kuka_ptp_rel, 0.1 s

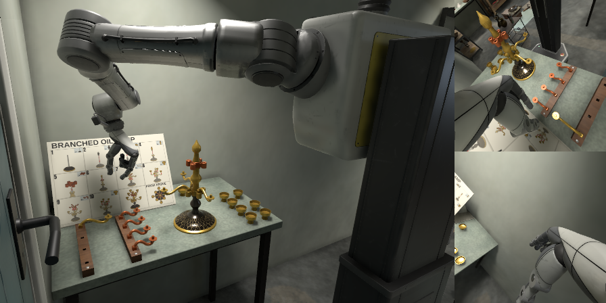R joints 76 71 -50 111 -103 80 -140, 584 -205 488, 0 -7 -100, 96 28 -1, 104, tips 9 -10 133, 25 112 135, 7 113 135, -11 113 131. L joints 68 75 -90 91 111 -65 -88, 562 490 184, 6 37 -93, 34 87 37, 13, tips 15 -30 134, 17 -71 136, 7 -47 80, -11 -44 71. Torso joints 814. Base. Camera -396 589 543, 84 -46 -28, -46 -88 5

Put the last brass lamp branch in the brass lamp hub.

R: PTP_REL {A1 0.02, A2 -0.01, A3 0.00, A4 0.05, A5 -0.02, A6 0.02, A7 0.05}
L: PTP_REL {A1 -0.94, A2 -3.30, A3 -0.62, A4 -4.99, A5 -0.09, A6 -5.70, A7 -10.84}
L: GRIP(13.4)
